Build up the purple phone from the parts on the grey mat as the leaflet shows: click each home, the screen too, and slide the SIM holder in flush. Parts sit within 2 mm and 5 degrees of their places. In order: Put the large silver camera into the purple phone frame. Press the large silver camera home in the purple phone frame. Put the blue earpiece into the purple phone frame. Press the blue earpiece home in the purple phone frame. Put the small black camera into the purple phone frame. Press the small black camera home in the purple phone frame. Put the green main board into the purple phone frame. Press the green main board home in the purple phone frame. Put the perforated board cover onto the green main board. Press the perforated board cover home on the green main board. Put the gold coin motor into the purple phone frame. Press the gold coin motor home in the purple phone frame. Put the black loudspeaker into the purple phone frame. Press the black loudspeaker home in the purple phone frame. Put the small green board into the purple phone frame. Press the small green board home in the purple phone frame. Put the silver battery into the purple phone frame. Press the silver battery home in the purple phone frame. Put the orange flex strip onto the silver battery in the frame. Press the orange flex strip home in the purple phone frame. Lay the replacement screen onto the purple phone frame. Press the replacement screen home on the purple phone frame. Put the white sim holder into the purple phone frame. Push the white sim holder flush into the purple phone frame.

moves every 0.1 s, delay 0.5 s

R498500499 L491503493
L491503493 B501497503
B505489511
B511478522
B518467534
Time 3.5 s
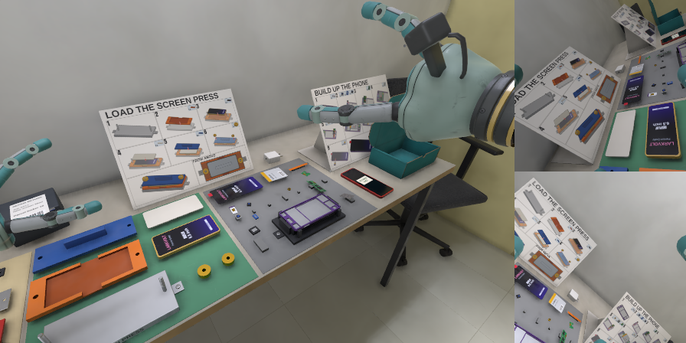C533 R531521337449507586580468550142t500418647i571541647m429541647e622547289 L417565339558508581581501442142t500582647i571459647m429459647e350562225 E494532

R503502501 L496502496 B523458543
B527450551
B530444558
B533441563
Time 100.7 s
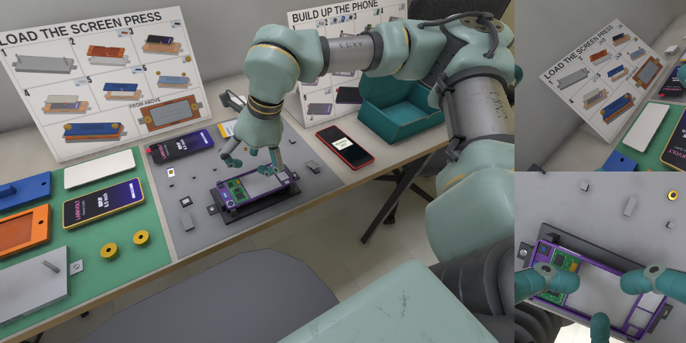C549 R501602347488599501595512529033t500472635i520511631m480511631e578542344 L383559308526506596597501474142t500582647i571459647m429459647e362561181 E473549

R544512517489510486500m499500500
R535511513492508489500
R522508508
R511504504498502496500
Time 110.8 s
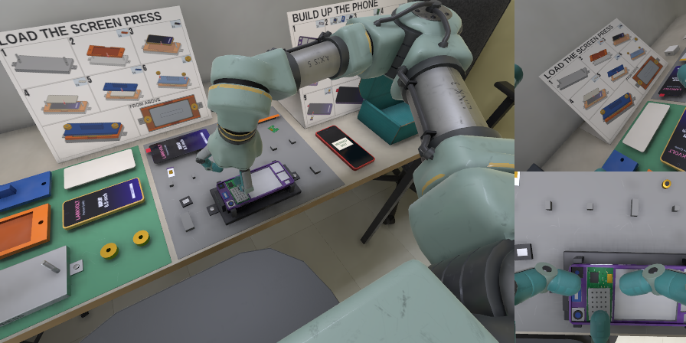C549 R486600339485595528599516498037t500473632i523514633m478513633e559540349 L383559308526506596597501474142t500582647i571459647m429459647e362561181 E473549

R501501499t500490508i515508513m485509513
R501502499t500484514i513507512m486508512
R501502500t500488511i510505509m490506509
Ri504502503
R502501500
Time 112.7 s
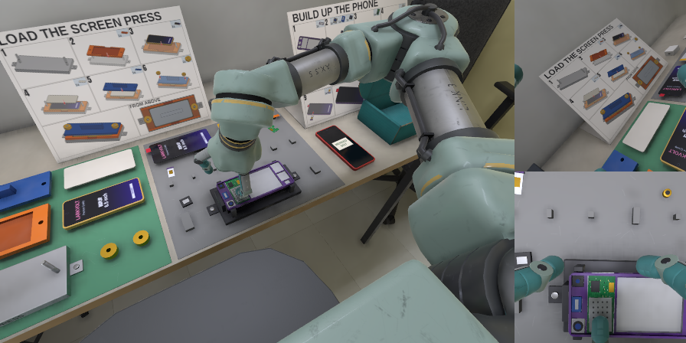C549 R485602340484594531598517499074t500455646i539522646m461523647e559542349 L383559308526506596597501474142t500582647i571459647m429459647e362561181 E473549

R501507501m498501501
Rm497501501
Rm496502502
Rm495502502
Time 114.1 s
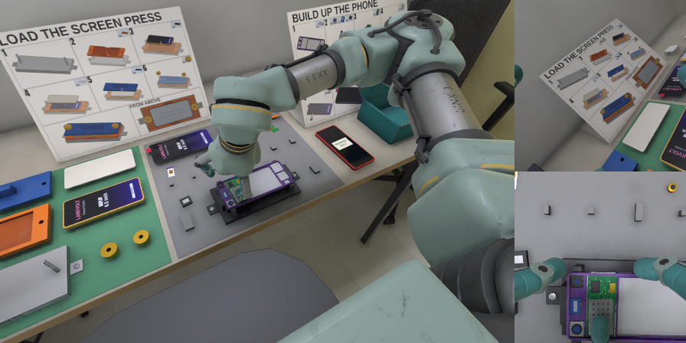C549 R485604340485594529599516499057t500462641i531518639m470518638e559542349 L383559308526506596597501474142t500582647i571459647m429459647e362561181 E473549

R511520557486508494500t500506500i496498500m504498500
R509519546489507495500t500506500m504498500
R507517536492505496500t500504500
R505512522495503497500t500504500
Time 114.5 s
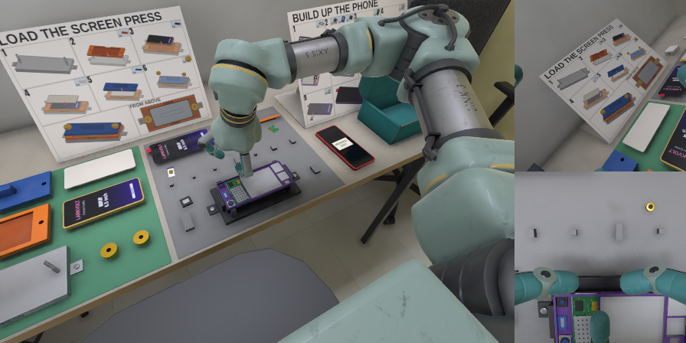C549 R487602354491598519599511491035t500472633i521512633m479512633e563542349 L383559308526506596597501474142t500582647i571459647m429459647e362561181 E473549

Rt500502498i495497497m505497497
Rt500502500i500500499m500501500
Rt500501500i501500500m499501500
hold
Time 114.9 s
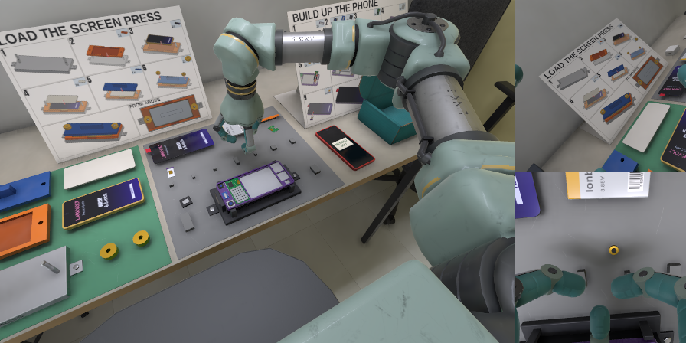C549 R491609371498600503598502481023t500479633i516509633m484509633e559545349 L383559307525506596597501474142t500582647i571459647m429459647e362561180 E473549

Rm499500501
R501501500501502501500
R501506499501506501500
R501512499501508501500
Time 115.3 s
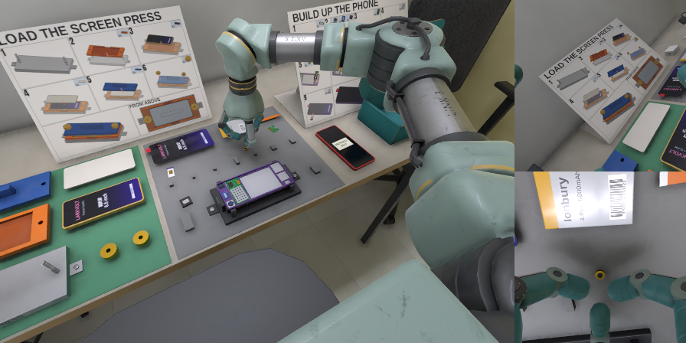C549 R492612375500600499598500479018t500482632i514508631m486508631e557546350 L383559307526506596597501474142t500582647i571459647m429459647e362561180 E473549

R501519499500508500500
R501521499500505500500
R501519499500503500500
R501512499
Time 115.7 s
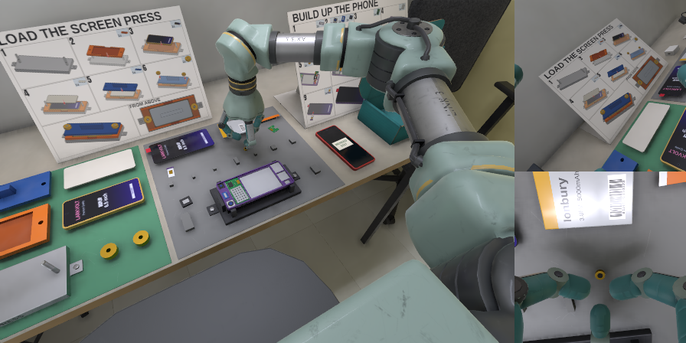C549 R492612375500600500597500477020t500482633i516509632m484509633e558546350 L383559307526506596597501474142t500582647i571459647m429459647e362561180 E473549

R501506499
hold
hold
Rt500504500i497498500m504498500
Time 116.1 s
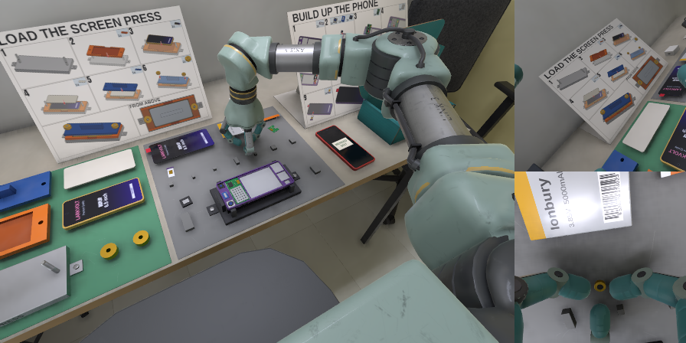C549 R492619375500600500596500471020t500482633i516509632m485509633e557551350 L383559307526506596597501474142t500582647i571459647m429459647e362561180 E473549

Rt500505500i496498500
Rt500505500m504498500
Rt500504500i496498500m504498500
Rt500504500i496498500m504498500
Rt500504500i496498500m504498500
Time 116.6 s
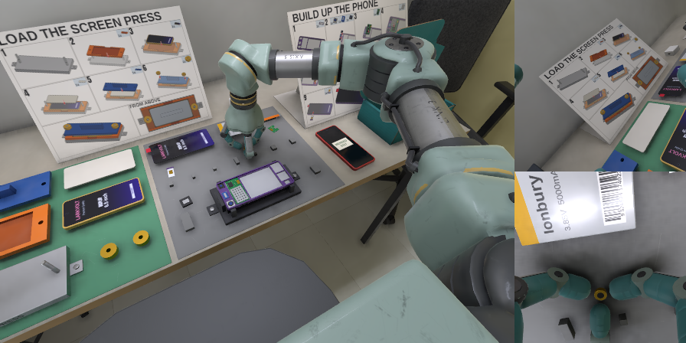C549 R492620375500600500595500470019t500483632i515508632m485508632e557552350 L383559308526506596597501474142t500582647i571459647m429459647e362561181 E473549

Rt500499500i499500500m500499500
Rt500501498i497498497m503498497
Rt500502497i496498496m504497496
Rt500503498i496498497m504498497
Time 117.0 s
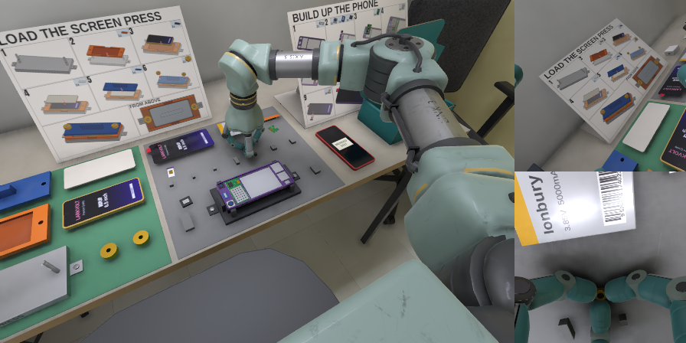C549 R492620375500600500595500470008t500489632i511506632m490506632e557552350 L383559308526506596597501474142t500582647i571459647m429459647e362561181 E473549

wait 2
R503493496
R506486492
R513479484
R519474475500499500500
R527474463500498500500
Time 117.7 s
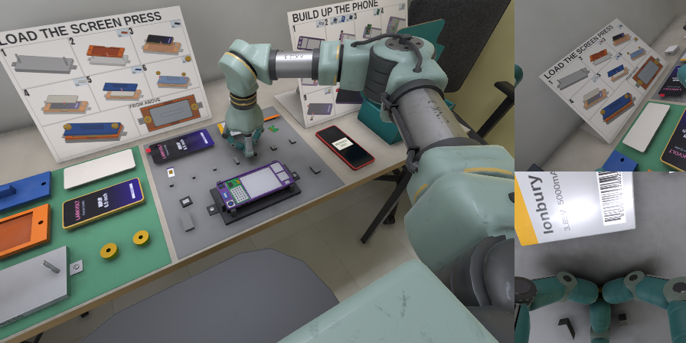C549 R492620375500600500595500470006t500489632i510505632m491505632e557552350 L383559308526506596597501474142t500582647i571459647m429459647e362561181 E473549

R534475453500497500500
R539479447500497500500
R540482444499497500500
R538488447499497500500
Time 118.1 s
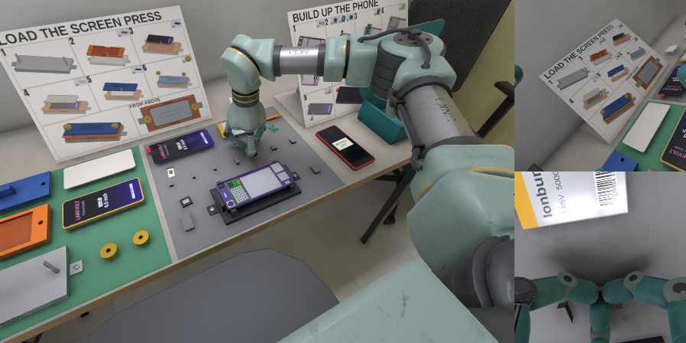C549 R495615371500600501595500470006t500489632i510505632m491505632e562549349 L383559307526506596597501474142t500582647i571459647m429459647e362561180 E473549

R534492452499497500500
R527499462
R520503472
R512504483
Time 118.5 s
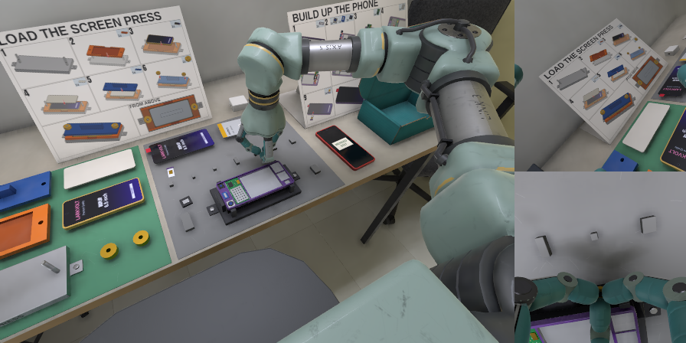C549 R505608355499600501596501474005t500490632i509505632m491505632e576545345 L383559308526506596597501474142t500582647i571459647m429459647e362561181 E473549

hold
R503501497t500502500i498499499m502499499
hold
Rt500503502i498499502m502499502
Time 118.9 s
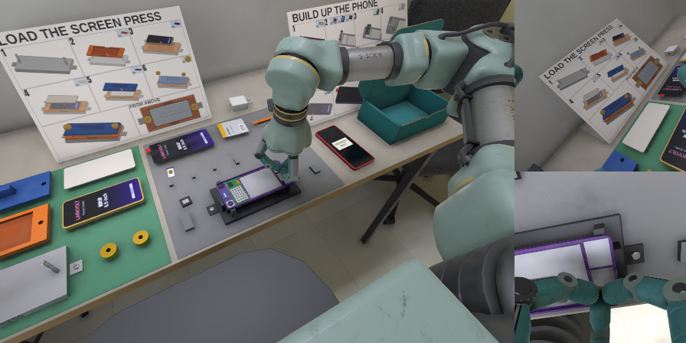C549 R515607342499600501597501476005t500490632i509505632m491505632e585545341 L383559308526506596597501474142t500582647i571459647m429459647e362561181 E473549

Rt500503501
Rt500504501i497498502m503498502
Rt500493500i505503500m494503500
R500498500500498500500t500492499i506503499
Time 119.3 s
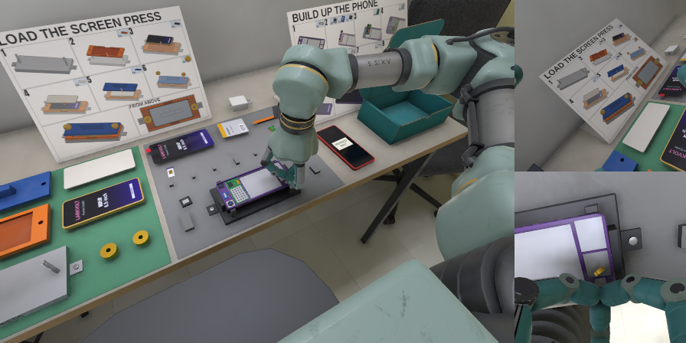C549 R516608340499600501597501476001t500492631i507504631m493504631e587546341 L383559308526506596597501474142t500582647i571459647m429459647e362561181 E473549

R500498500500497500500i506503499m494503499
R500498500500495500500
R500498500500495500500
R500498500500495500500
R500498500500495500500
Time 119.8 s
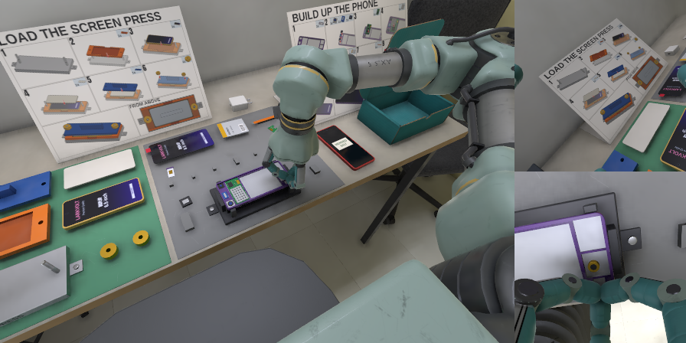C549 R516608340499600500597501476004t500490633i509505633m491505633e587546341 L383559308526506596597501474142t500582647i571459647m429459647e362561181 E473549

R500499500500495500500
R500499501500495500500
R500499501500495500500
R501499501500495500500
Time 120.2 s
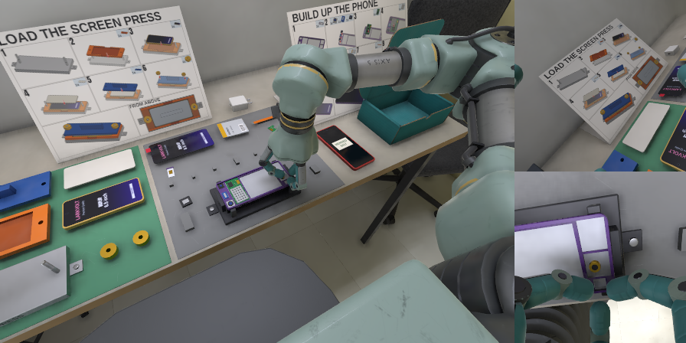C549 R516608340500600500598500481014t500485633i513508633m487507633e586545341 L383559308526506596597501474142t500582647i571459647m429459647e362561181 E473549

R501499500500495500500
R500499500500495500500
R500499500500495500500
R500499500500495500500
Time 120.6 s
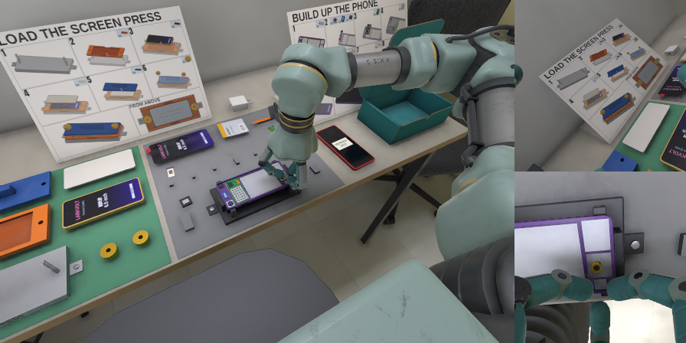C549 R516608340500600500599500487015t500485633i513508633m487507633e586545341 L383559308526506596597501474142t500582647i571459647m429459647e362561181 E473549

R500499500500495500500
R500499500500495500500
R500499500500495500500
R500499501500495500500
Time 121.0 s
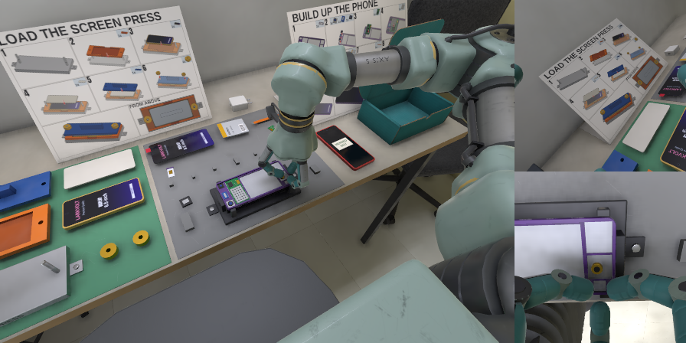C549 R516608341500600500600500492015t500485633i513508633m487507633e586545341 L383559308526506596597501474142t500582647i571459647m429459647e362561181 E473549

R500499501500495500500
R500499501501495500500
R500499500501495500500
R501499500500495501500
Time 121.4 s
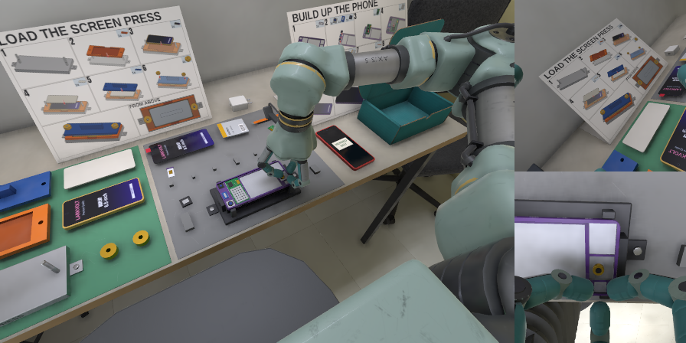C549 R515608341500600500600500498015t500485633i513508633m487507633e586545341 L383559308526506596597501474142t500582647i571459647m429459647e362561181 E473549

R501499500500495500500
R501499500500495500500
R500499500500495500500
R500499500500495500500
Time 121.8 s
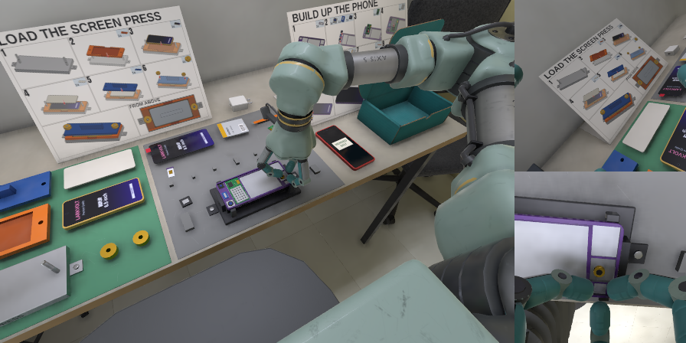C549 R515608341500600500600500503015t500485633i513508633m487507633e585544341 L383559308526506596597501474142t500582647i571459647m429459647e362561181 E473549

R500499500500495500500
R500499501500495500500
R500500501500495500500
R500500501500495500500
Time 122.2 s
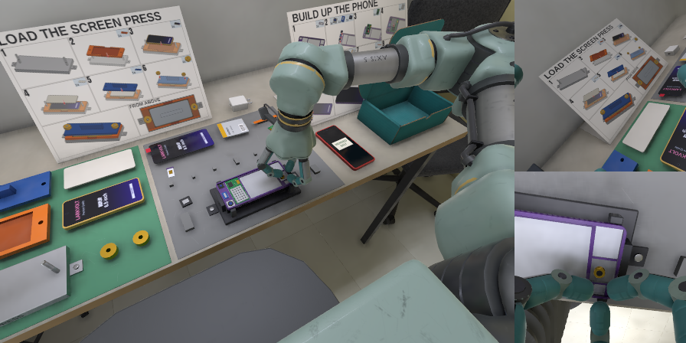C549 R515608342500600500600500509015t500485633i513508633m487507633e585544341 L383559308526506596597501474142t500582647i571459647m429459647e362561181 E473549

R500500500500495500500
R500499500500495500500
R500499500500495500500
R500499501500495500500
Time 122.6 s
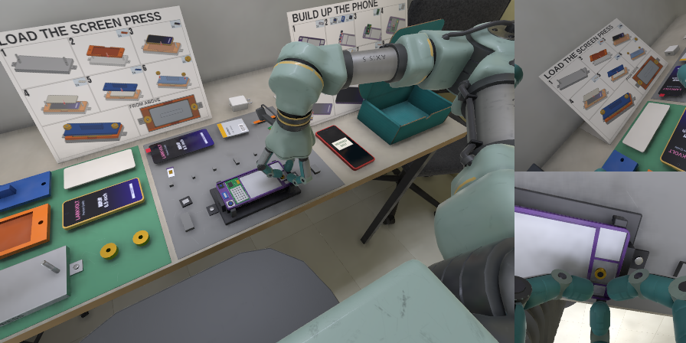C549 R515608342500600500599500515015t500485633i513508633m487507633e585544341 L383559308526506596597501474142t500582647i571459647m429459647e362561181 E473549

R500499501500495500500
R501499500500495500500
R501499500500495501500
R500499500500495501500
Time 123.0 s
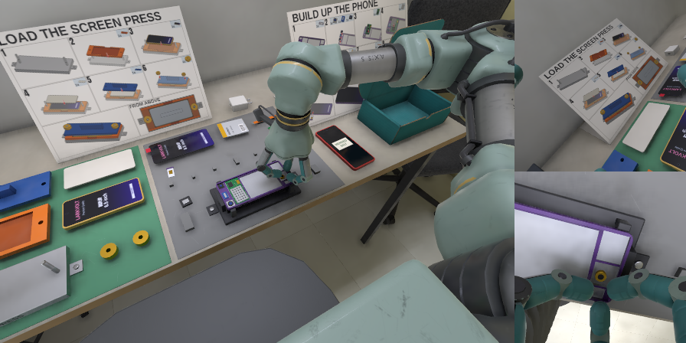C549 R515608342500600500598500520015t500485633i513508633m487507633e585544341 L383559308526506596597501474142t500582647i571459647m429459647e362561181 E473549

R500500500500495500500
R500500500500495500500
R500500500500495500500
R500499501500495500500
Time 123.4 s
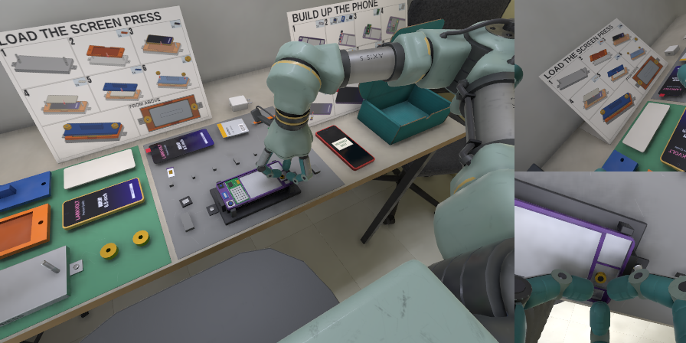C549 R514608343500600500597500526015t500485633i513508633m487507633e584543342 L383559308526506596597501474142t500582647i571459647m429459647e362561181 E473549

R500499501500495500500
R500499500500495500500
R500500500500495500500
R501500500500495500500
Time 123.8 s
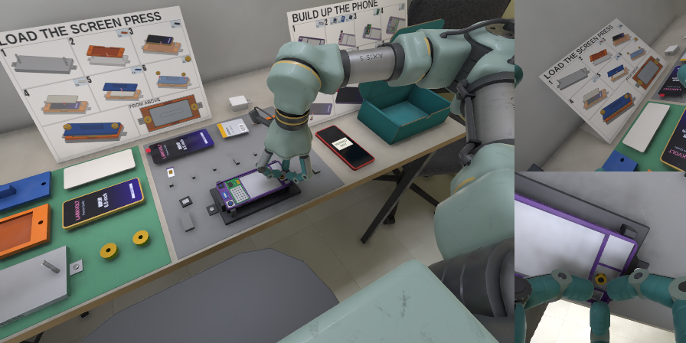C549 R514608343500600500595500531015t500485633i513508633m487507633e584543342 L383559308526506596597501474142t500582647i571459647m429459647e362561181 E473549

R501500500500495500500
R500500500500495500500
R500500501500496500500
R500500501500496500500
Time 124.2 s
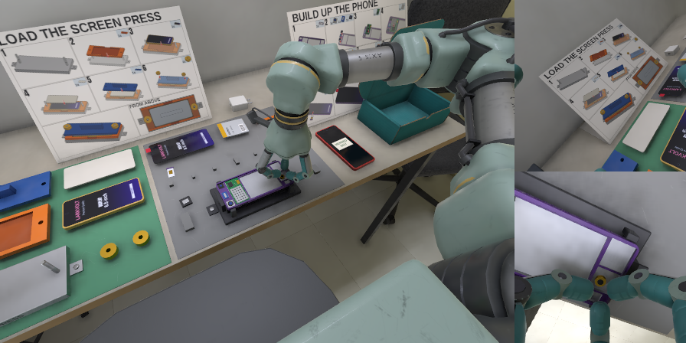C549 R514608343500600500593500537015t500485633i513508633m487507633e584543342 L383559308526506596597501474142t500582647i571459647m429459647e362561181 E473549

hold
hold
hold
hold
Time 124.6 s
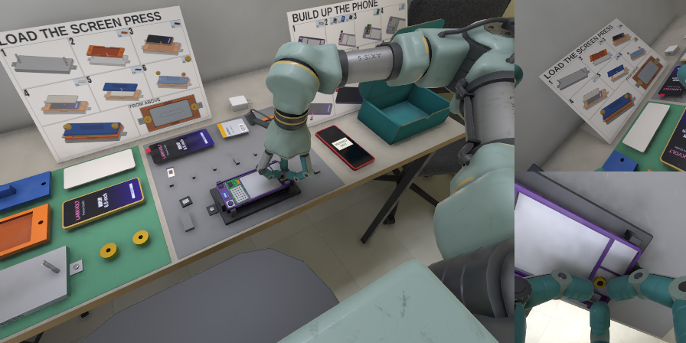C549 R514609343500600500591500542015t500485633i513508633m487507633e584543342 L383559308526506596597501474142t500582647i571459647m429459647e362561181 E473549

R501501499
R501503499
R501505499501500500500
R501505500
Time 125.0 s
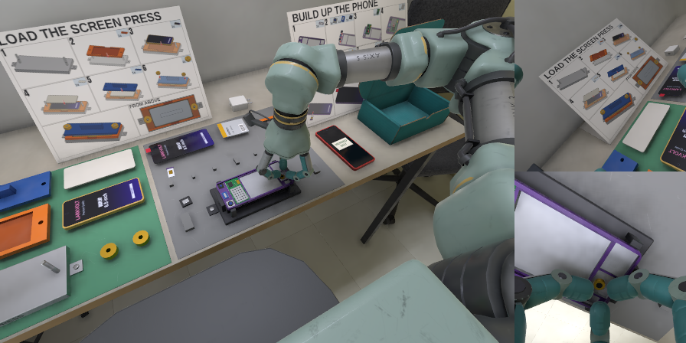C549 R514609344500600500590500544015t500485633i513508633m487507633e584543342 L383559308526506596597501474142t500582647i571459647m429459647e362561181 E473549

R500505500
hold
R500502499
R501502499
hold
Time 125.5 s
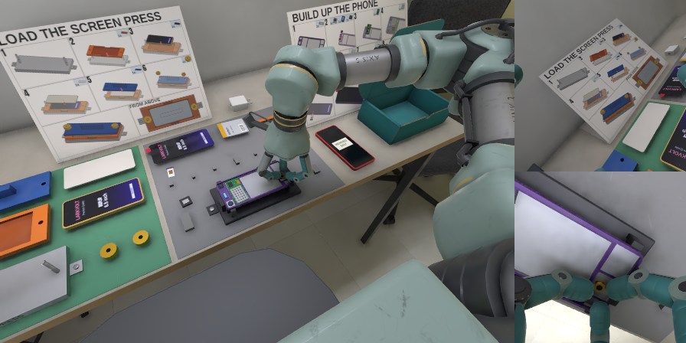C549 R514610344500600500590500544015t500485633i513508633m487507633e584544342 L383559308526506596597501474142t500582647i571459647m429459647e362561181 E473549

hold
hold
Rt500505500i498498501m505498500
Ri497498501
Rt500505500i497498501m505498500
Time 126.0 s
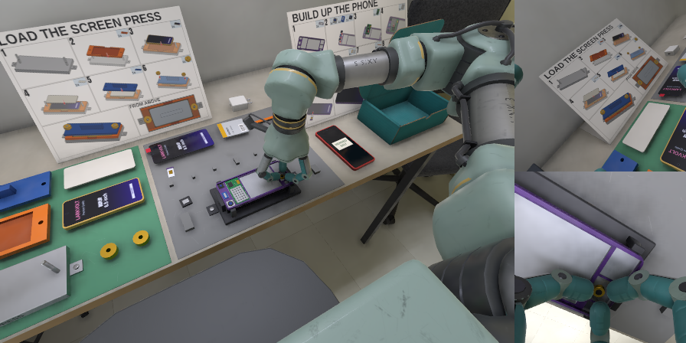C549 R514611344500600501590499544014t500485633i512508631m487507633e583544342 L383559308526506596597501474142t500582647i571459647m429459647e362561181 E473549

Rt500504500i496498500m504498500
Rt500502500i498499500m502499500
Rt500501499i497498498m503498498
Rt500502498i495497496m505497496
hold
Rt500503498
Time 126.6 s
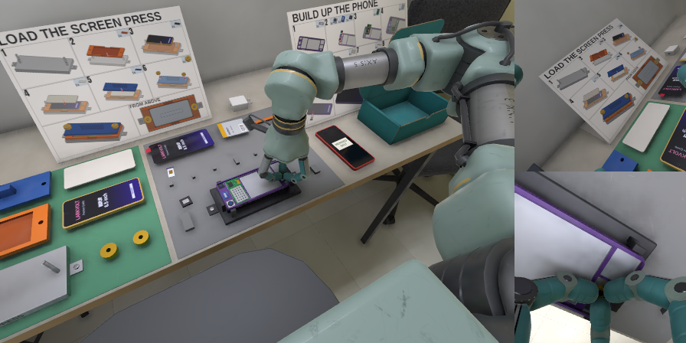C549 R514612344500600501590500544006t500490632i510506633m491505633e583544342 L383559308526506596597501474142t500582647i571459647m429459647e362561181 E473549

hold
hold
R501499499
R501497499
R501496499
R501494499
R501493499
R501492499
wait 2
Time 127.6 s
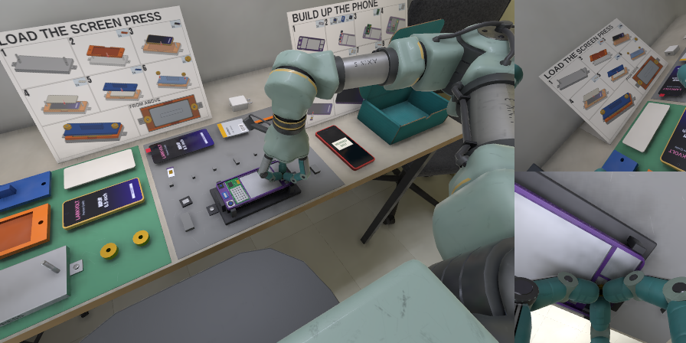C549 R514611344500600500590500544005t500490633i510506633m491505633e583544342 L383559308526506596597501474142t500582647i571459647m429459647e362561181 E473549

hold
hold
R503498497
R505497494500500501500
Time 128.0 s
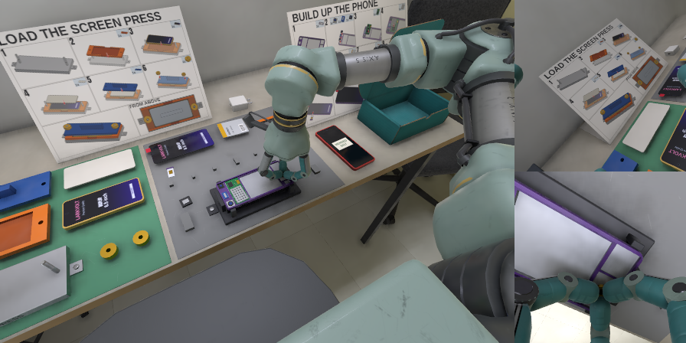C549 R514609344500600501590500544005t500490633i510506633m491505633e584543342 L383559308526506596597501474142t500582647i571459647m429459647e362561181 E473549

R507498491
R507500490
R506503491499500500500
R505505493
R503504495
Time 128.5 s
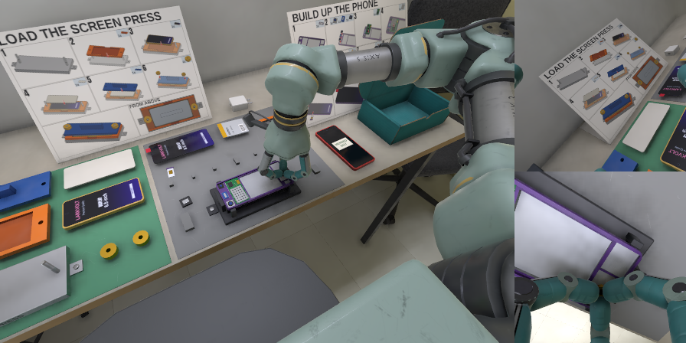C549 R514609343500600501590500544005t500490633i510506633m491505633e584543342 L383559308526506596597501474142t500582647i571459647m429459647e362561181 E473549

hold
hold
hold
Rt500502498i496498497m503498497
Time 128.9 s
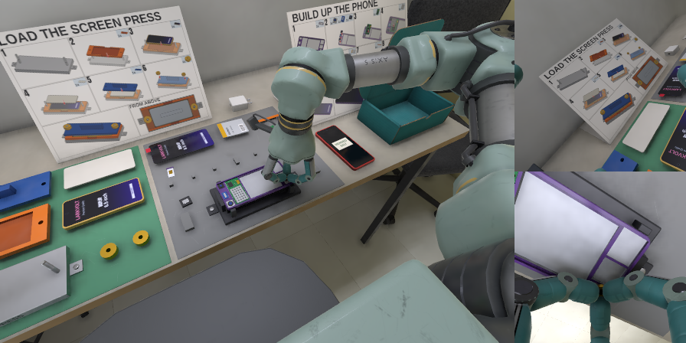C549 R516610340500600500590500545005t500490633i510506633m491505633e586544341 L383559308526506596597501474142t500582647i571459647m429459647e362561181 E473549

Rt500501499i499499499m501499499
Rt500499500i501500500m499500500
Rt500498500i502501500m498501500
Rt500496500i504502500m497502500
Rt500493500i505503500m493504500
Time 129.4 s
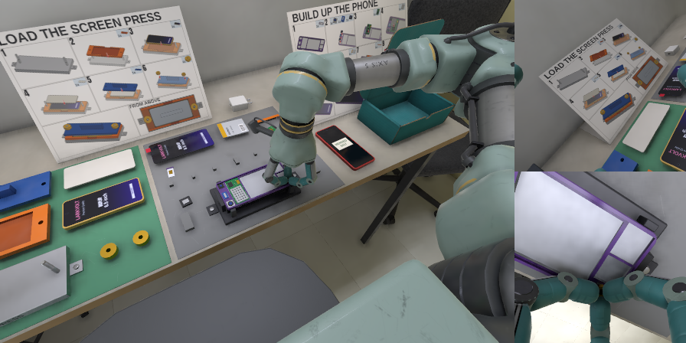C549 R516610340500600500590500544005t500490633i510506633m491505633e586544341 L383559308526506596597501474142t500582647i571459647m429459647e362561181 E473549

hold
hold
Ri501501500m499501500
hold
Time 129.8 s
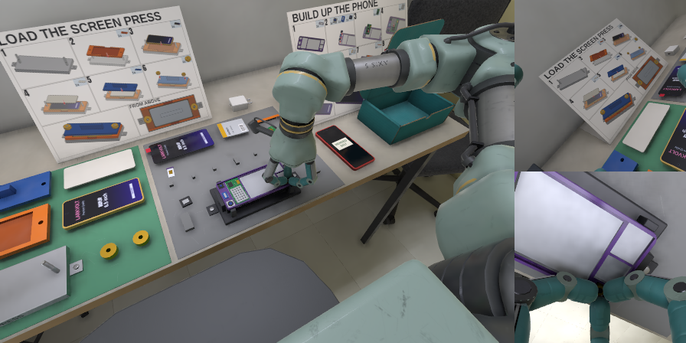C549 R516610340500600500590500544009t500488633i512506633m490506633e586544341 L383559308526506596597501474142t500582647i571459647m429459647e362561181 E473549

R501498500
R500494500
R499488501501500501500
R495481503502500503500
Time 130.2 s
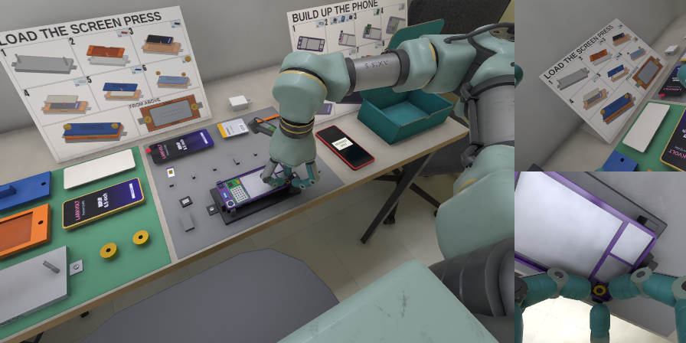C549 R516610340500600500590500544020t500482632i516509633m484509633e586544341 L383559308526506596597501474142t500582647i571459647m429459647e362561181 E473549

R491477506504500506500
R489478507506500510500
R489482508509500513500
R490487507510500515500
R491491506510500516500
R492494505509500515500
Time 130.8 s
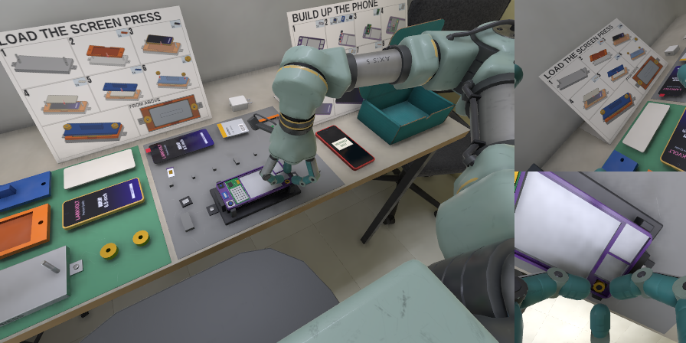C549 R515607341498600501590501545020t500482632i516509633m484509633e587542340 L383559308526506596597501474142t500582647i571459647m429459647e362561181 E473549

R494497504508500513500
hold
hold
R500499499501500502500
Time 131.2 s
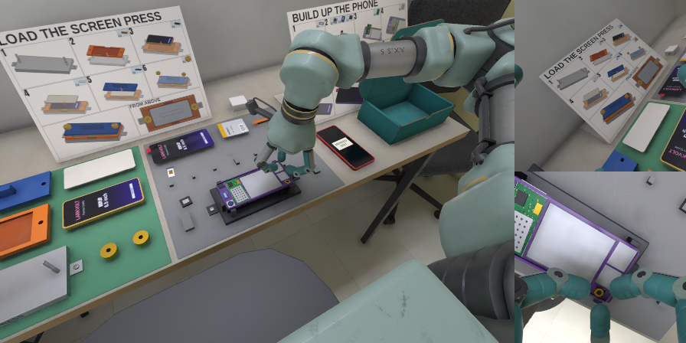C549 R511601344484598510589509545020t500482632i516509633m485509633e591543338 L383559308526506596597501474142t500582647i571459647m429459647e362561181 E473549

R500499499
hold
hold
R501500499t500492500i507504500m493504500
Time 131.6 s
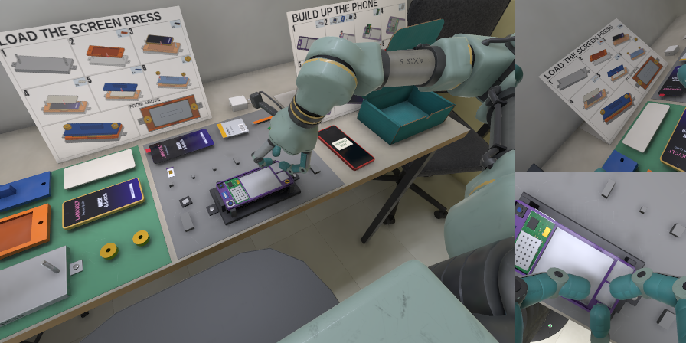C549 R508600345472594518587517546020t500482632i516509633m485509633e595545336 L383559308526506596597501474142t500582647i571459647m429459647e362561181 E473549

R501501499t500485502i514508503m486508503
R501502499t500483508i521512513m479512513
R501502500t500480513i516509512m484509512
Rt500486511i511507509m489507509
hold
